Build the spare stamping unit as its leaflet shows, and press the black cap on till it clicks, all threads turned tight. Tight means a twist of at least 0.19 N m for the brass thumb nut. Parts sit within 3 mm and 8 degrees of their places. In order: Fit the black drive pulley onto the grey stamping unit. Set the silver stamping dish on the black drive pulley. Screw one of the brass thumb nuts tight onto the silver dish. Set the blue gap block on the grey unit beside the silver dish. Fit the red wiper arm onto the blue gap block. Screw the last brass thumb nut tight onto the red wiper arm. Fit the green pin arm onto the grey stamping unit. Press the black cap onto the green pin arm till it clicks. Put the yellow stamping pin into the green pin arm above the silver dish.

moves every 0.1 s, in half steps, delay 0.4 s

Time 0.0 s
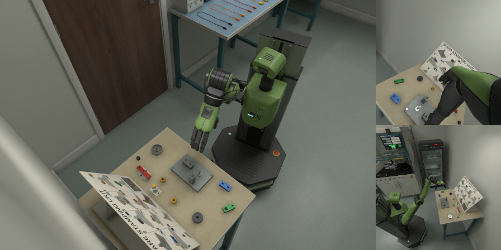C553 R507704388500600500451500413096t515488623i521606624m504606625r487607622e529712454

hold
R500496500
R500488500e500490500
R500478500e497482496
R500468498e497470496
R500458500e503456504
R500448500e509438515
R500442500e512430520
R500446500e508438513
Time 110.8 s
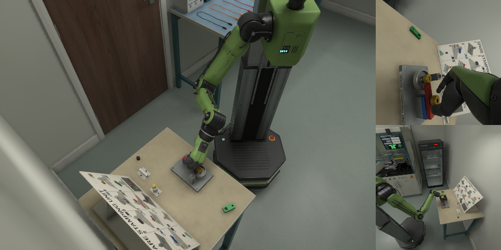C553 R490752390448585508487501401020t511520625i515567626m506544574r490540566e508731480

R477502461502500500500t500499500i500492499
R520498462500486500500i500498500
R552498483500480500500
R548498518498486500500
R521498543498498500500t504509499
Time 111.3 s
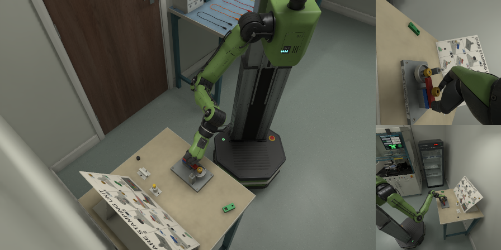C553 R489752395448585510481500402015t516527625i515571626m506544574r490540566e505729483

R478500540500514500500
R450500517500522500500t500501500
R450504482
R477502459502502500500i500491498
R522498462500486500500i500497499
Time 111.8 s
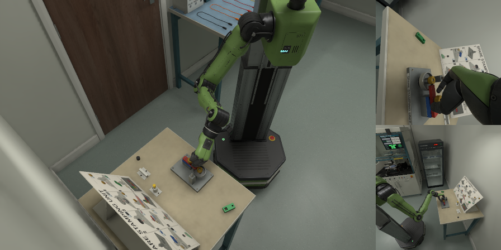C553 R494752394447585505490500401015t515526625i515567626m506544574r490540566e507731484

R552498483500478500500i500499500
R548498518498486500500t503505499i500501500
R521498543498500500500t505509498
R478500540500514500500t502504499
R450500517500522500500t500501500
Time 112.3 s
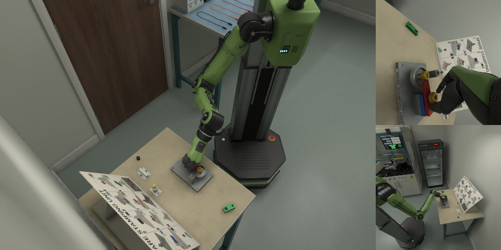C553 R488752390448585509485501401018t512522625i515566625m506544574r490540566e507730479

R450504482
R477502459502502500500t499499500i499491499
R520498462500486500500i500497500
R552498485500478500500i500499500
R548498518t503505500
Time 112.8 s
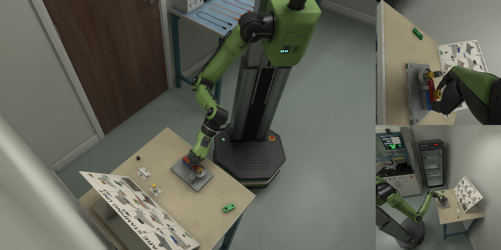C553 R492751395447585507485499401017t516527624i516574626m506544574r490540566e505729484

R521496543498500500500t505509499i500501500
R478500540500514500500t502504500
R450500517500522500500t500501500
R450504482i499495499
R477504459502500500500i499491499
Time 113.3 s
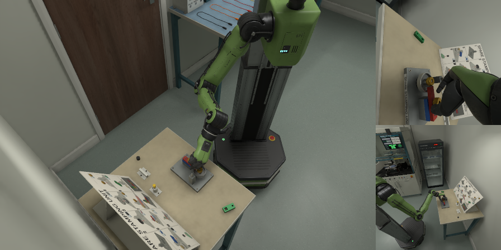C553 R494752391447585505491500400017t514523625i515566625m506544574r490540566e509732481

R522500462500486500500t500499500i500497500
R552498483500480500500i500499500
R548496518498486500500t503505499
R521496543498498500500t505509499
R478500540500514500500t502504499
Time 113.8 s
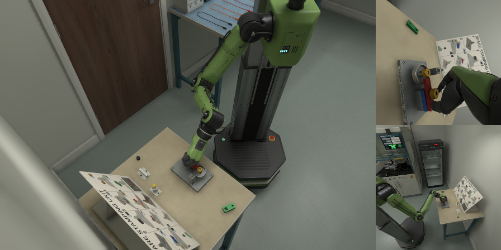C553 R487752393448585510481500402014t515527624i515568625m506544574r490540566e506729480

R450500519500522500500
R453504496502518500500t499500500
R475502484502506500500i500491499
R493498485i500497500
R501498492
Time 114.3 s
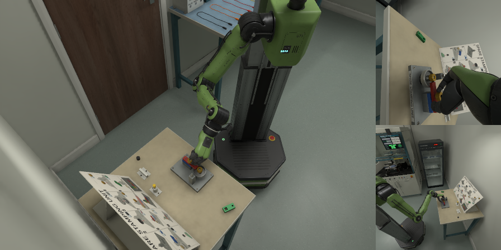C553 R493752395447585506488499401016t516527624i516572626m506544574r490540566e506731485

Ri500501500
hold
R500500498
R498498488500498500500
R502498477500496500500
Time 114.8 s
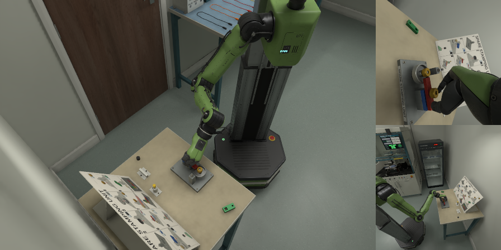C553 R487752393448585511481501402013t515527624i515566626m506544574r490540566e505729482

R527500477500486500500
R551500491500480500500
R548498520t504505500
R523496541498500500500t506509499
R480500538500514500500t503504500
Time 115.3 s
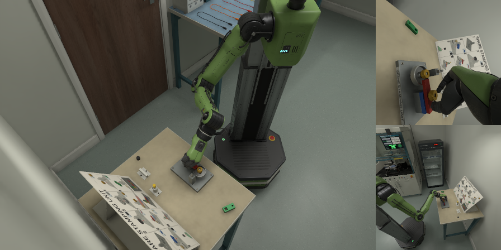C553 R487752391448585510482501402014t515527624i515567625m506544574r490540566e506729480

R450502517500522500500t501501500
R451504484t499499500i499495499
R477502459500502500500t499499500i499491499
R520498462500486500500i499497500
R552498483500478500500
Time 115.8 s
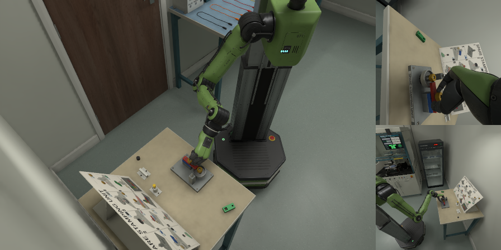C553 R494752395447585506489500401014t515527624i516568626m506544574r490540566e506731485

R548498518i500501500
R521496543498500500500t505509499
R478500538500514500500
R450500517500522500500t500501500
R451504484i500494499
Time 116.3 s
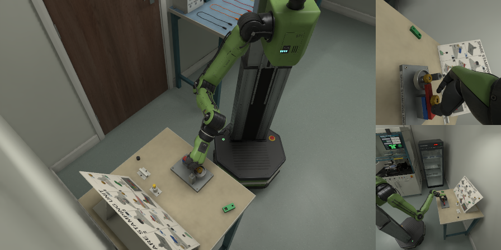C553 R489753390448585508487501401020t511520625i515566626m506544574r490540566e508731480

R477502459502500500500i500491499
R522498462500486500500i500497500
R552498483500480500500
R548498518i500501500
R521496543498498500500t505509499
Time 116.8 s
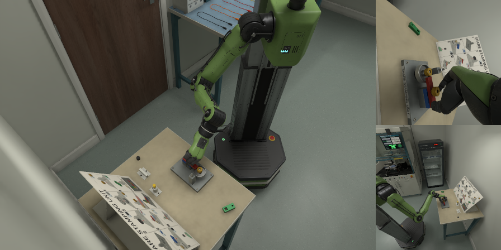C553 R487752394448585510481500402014t515527624i515569626m506544574r490540566e505729483

R478500540500514500500
R450502517500522500500t501501500
R450504482
R477502459502500500500i500491499
R522498462500486500500i500497500
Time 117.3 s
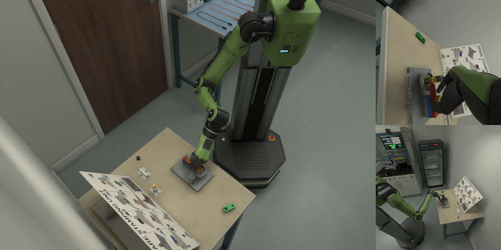C553 R494752392447585505490500400015t514525625i515567626m506544574r490540566e508731484

R552498483500480500500i500499500
R548498518498486500500
R521496543498498500500t504509499
R478500540500514500500
R450502517500522500500t500501500
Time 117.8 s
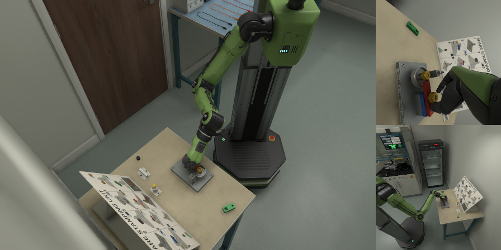C553 R488753390448585509485501401018t512522625i515566626m506544574r490540566e507730479

R450504482t500499500i499495499
R477502459502502500500i500491498
R520498462500486500500i500497499
R552498485500478500500i500499500
R548496518t503505499i500501500
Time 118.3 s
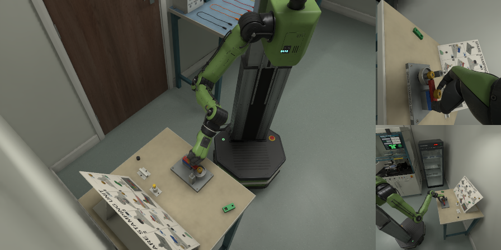C553 R490752395448585508483500401016t515528625i515574627m506544574r490540566e505730485

R521496541500500500500t505509499
R478500538500514500500t502504499
R450502519500522500500t500501500
R453504498
R475502484t499499500i499492499
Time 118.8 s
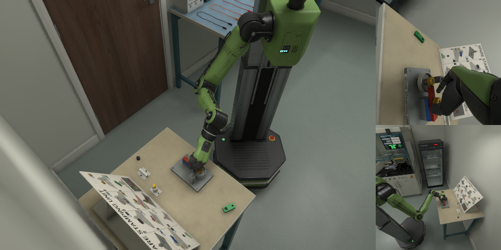C553 R493753390447585505491500400019t513521625i515566625m506544574r490540566e509732481

R495498485
Ri500499500
hold
R498500500
hold
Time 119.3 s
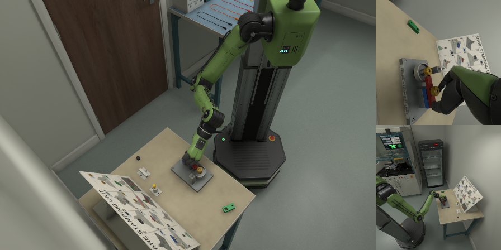C553 R487753394448585511481501402014t515527624i515568625m506544574r490540566e505729483

hold
R500500486500498500500
R502500475500494500500
R527500477500486500500
R551498491500480500500
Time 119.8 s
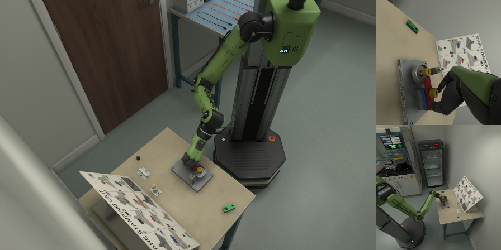C553 R487752393448585511481500402014t515527624i515567625m506544574r490540566e505729482

R548496520t504505500
R525496540498500500500t506509499
R480500538500514500500
R448502517500522500500t500501500
R449504484
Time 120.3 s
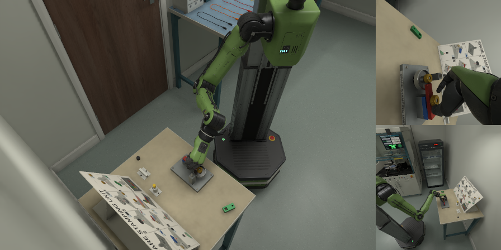C553 R489753390447585508487501401020t511520625i515567625m506544574r490540566e508731480

R471504462502502500500i499492499
R518498464500486500500i500497500
R552498483500480500500i500499500
R547498516498486500500
R523496541498498500500t505508499i500501500
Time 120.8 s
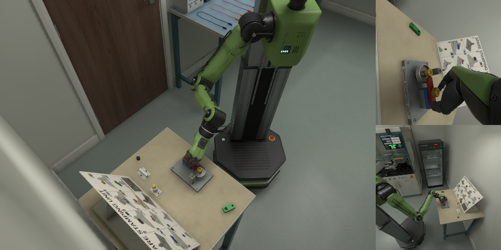C553 R489752395448585510482500402015t516527624i515571626m506544574r490540566e505729483

R480498538500514500500
R450500517500522500500t500501500
R450504482i499496499
R475504460502502500500t500499500i499492499
R520498462500486500500
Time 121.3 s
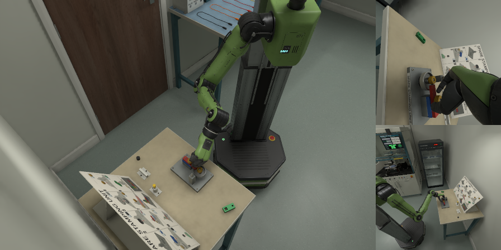C553 R494752394447585505490500400014t515526624i515567625m506544574r490540566e508731484

R552498485500480500500i500499500
R548496518498486500500
R523496543498500500500t506509499
R480500538500514500500
R450502517500522500500t500501500
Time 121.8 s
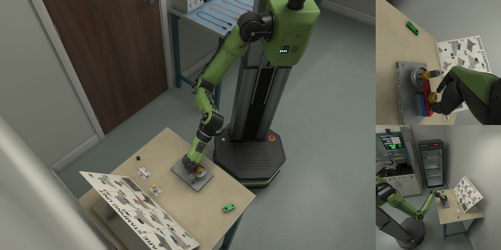C553 R488753390448585509485501401018t512522625i515567625m506544574r490540566e507730479

R448504482
R471504462502502500500i499493499
R516498465500486500500
R550498485500480500500
R550496518500486500500
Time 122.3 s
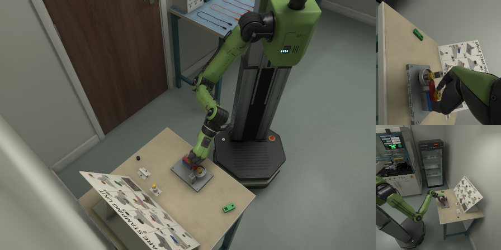C553 R491752395448585508484499401016t516527624i516573626m506544574r490540566e505730484

R525496540498498500500t506508499
R480500538500514500500
R448502519500522500500t501501500
R451504496502518500500t499500500
R471502485502506500500t499499500i499492499
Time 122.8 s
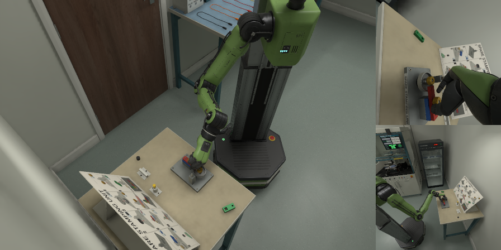C553 R493752391447585505491500400017t514524625i515567625m506544574r490540566e509732481

R500484486
R517468491i500499500
R521464494
R516470497i500501500
R508482499
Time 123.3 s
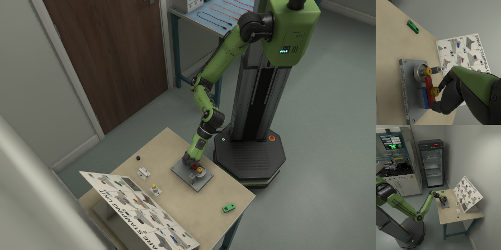C553 R487753394448585511480500402013t515527624i515567625m506544574r490540566e505729483

hold
hold
hold
hold
hold
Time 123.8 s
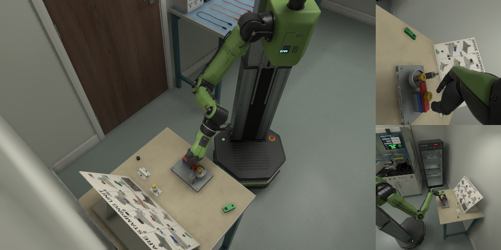C553 R490746393448585511481501402014t515526624i515567625m506544574r490540566e506729479

hold
Rt500499501i500502501m500499501
Rt500491502i500511502m500500510
Rt500478502i503524502m499513534
Rt500468499i506532499m499543547
Rt500470497i504525497m500558538
Ri506515496m501544517
Rm501525502
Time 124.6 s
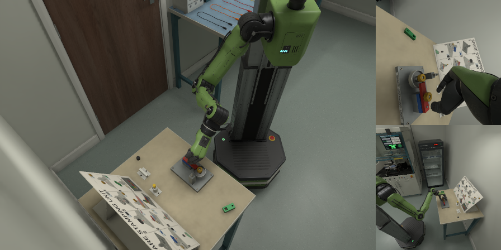C553 R490745392448585511481501402018t515524625i515571626m506543577r490540566e506729478

Rm501511500
hold
Rt500508501i501495499m500488500
R500502500498502498500t500511502i500491500m500488500
R500504500495504497500t500515501m500489500
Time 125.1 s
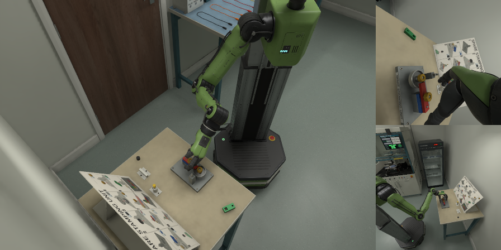C553 R490745392448585511481501402096t515489623i522601626m506600625r490540566e506729478

R500504500495504497500t500512500i500490500m500488500
R500504500495504497500t500510500i500490500m500488500
R500504500495504497500t500511500i500490500m500488500
R500504502495504497500t500511500i500490500m500488500
R500502502495504497500t500510500i500489500m500488500
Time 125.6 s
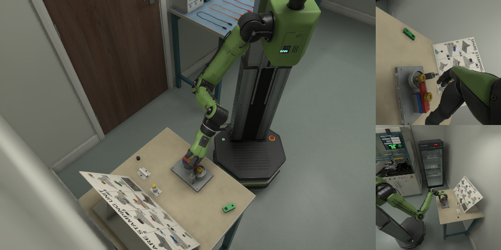C553 R490746392449586510479499402080t515499625i523593626m506594625r490540566e506729479

R500502500495504497500t500509500i500488500m500488500
R502504500495504497500t500509500i500494500m500494500
R502504500497504496500t500508500i500494500m500496500
R500504500495504497500t501508498i500493498m500494498r500500499
R500504500495504497500t500502500i500497500m500499500r500500501
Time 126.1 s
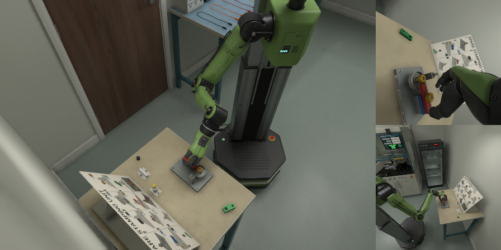C553 R490747393452587508476496403045t515516625i524578626m506575626r490540566e505729480

R500504500495504497500t501509498i500495499m500496499r500500499
R500504500495504497500t499499501i500501501m500502501r500500501
R500506502495504497500i500501500
R500506502495502497500
R500504500495502497500
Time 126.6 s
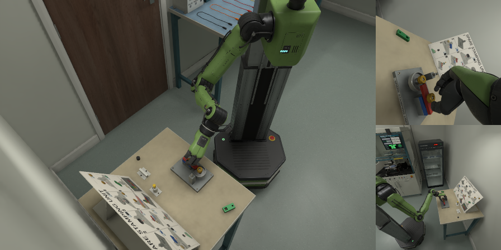C553 R491748392455589506472493404023t516527624i523566625m506565625r490540566e505729481

R500504500495502497500m500501500
R500504500495504497500
R500506500
R500506500498500498500
R502506502
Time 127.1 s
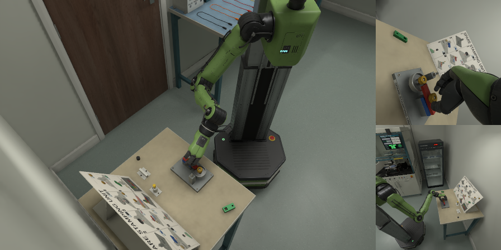C553 R491749392457590504469490405025t515527625i524567625m506567625r490540566e504729483

R500504502
R500504500500498500500
R500504500
R502506500
hold
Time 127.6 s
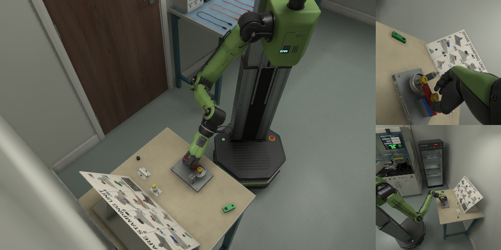C553 R491751392459591502468488406026t515526625i524567625m506567625r490540566e504729484

R500504500500498500500
R500504500
R500504500t500507500i500495500m500495500
R500502500
Ri500495500m500495500
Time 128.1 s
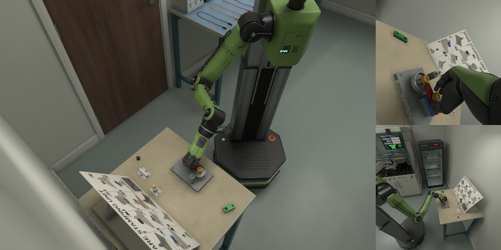C553 R491752392459591502468488406026t515526625i524567625m506567625r490540566e504729485

Rt500501499i500495500m500499499
Ri500497500m500499499
Rt502518495i499493498m500492497r500500498
Rt504532488i498488495m499485494r500500497
Rt505542480i497482492m499481491
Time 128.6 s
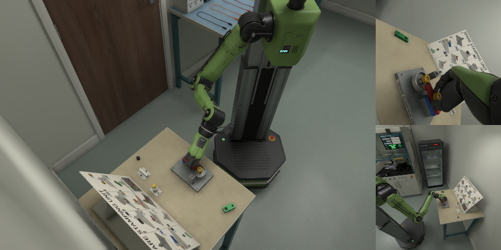C553 R491753392459591501469488406019t515529625i524563625m506564626r490540566e504729485

Rr500500497
Rt506539481i497481492m499481491r500500497
hold
Rr500500497
hold
hold
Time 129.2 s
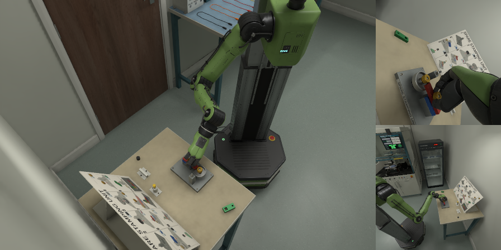C553 R491753393459591501469488406015t514532624i524562625m506563625r490540564e504729485

R500500498500504498500r500501497
R500500498497514492500
R498500498496522487500
R498500498493524485500t506539481r500501499
R498500498493524485500
R498498498491526485500
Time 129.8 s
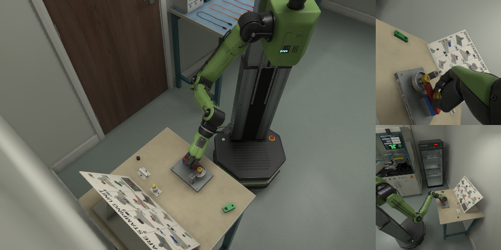C553 R491753393460592502468488406015t514532625i524561625m504562625r490541559e504729485

R496498499491526485500
R496498499492524487500
R496498499490524488500t511538481r500501499
R496498499488526488500
R496498501488526488500
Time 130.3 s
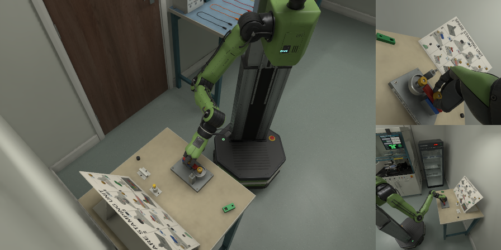C553 R491753393472596503448488416013t511533624i525560625m504562625r490542556e505729482

R496498501488526488500t514538481i495483492
R494498501486526488500
R494498503486524488500
R494500503484524489500
R494500503482524489500t515538481
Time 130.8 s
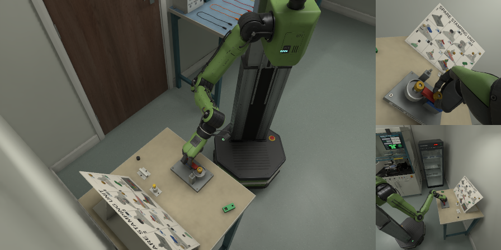C553 R491753392484599499430488430012t509533624i525559625m504562625r490543555e505729481

R495500505482522489500
R495500505482520491500
R496500503487514492500
Rt517539481i497481492
hold
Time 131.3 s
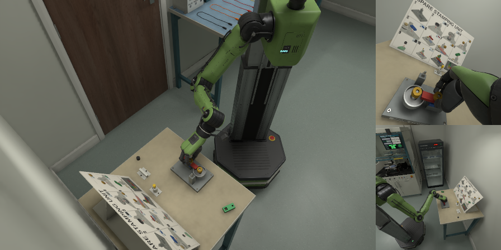C553 R491753392493599488415488448013t509533624i523560625m504562625r490543555e504728482

hold
Rt509521493i499490496m501490496
Rt499500500i500499500m500499500
Rt500499500i500501500m500501500
Rt500498500i499503500m499502500
R498502502t501497500i500504500m499504500
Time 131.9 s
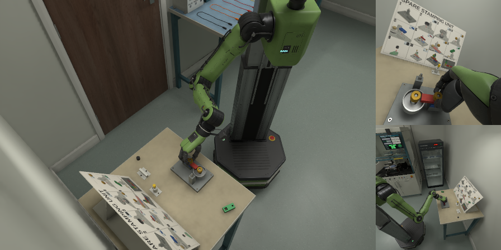C553 R490753392496598480410488457014t509533624i523561625m504562625r490543555e503728484

Rt503494500i500506500m500506500r500499503
Rt505495500i500506500m501503500r500498506
R500498500t505498500i500503500m502500500r500497507
Ri500499500r500498506
Rt502501500r500499505
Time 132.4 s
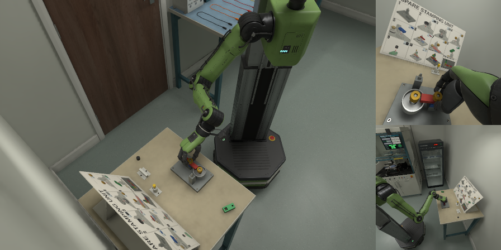C553 R490753393496598480410488458020t508529624i523564625m504565625r490543555e503728485

Rm501500500r500500503
hold
R500500498505494503500
R502498498516482510500
R503498495527470516500r500500501
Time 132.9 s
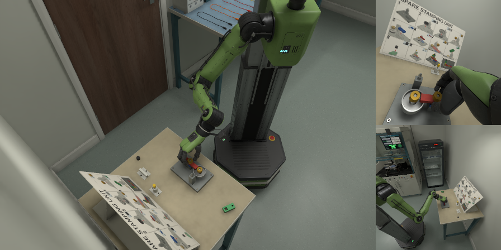C553 R490753393496598480410488458027t514526624i523567625m506567625r490540564e503728485

R505500495530460521500
R505500495528454524500
R506500497527452526500
R506500499523450527500
R506502499519450527500
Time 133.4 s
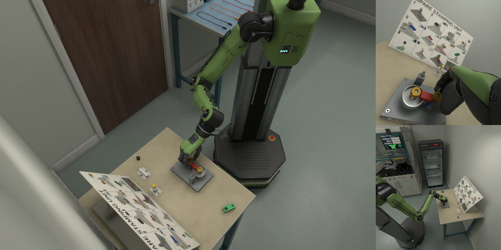C553 R490753393492599489416487447026t514526624i523567625m506567625r490540566e504728482

R506502501515454526500
R506502501510462523500
R504502501507476515500t501505500i501496500m500495500
R502502502503488508500
Rt500505500i500496500m500495500
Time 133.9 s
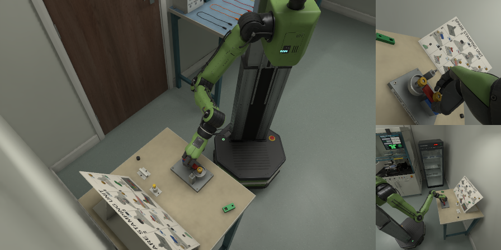C553 R490753392470595503450488414026t514526624i523567625m506567625r490540566e505729482

Rt500501500i500495500m500500499
R500500500t500499500m500500499
Rt500501500i500499500m500498500
Rt501516495i499494497m500491497r500500498
Rt503530488i497487495m499485494r500500497
Rt505539481i497482492m499481490
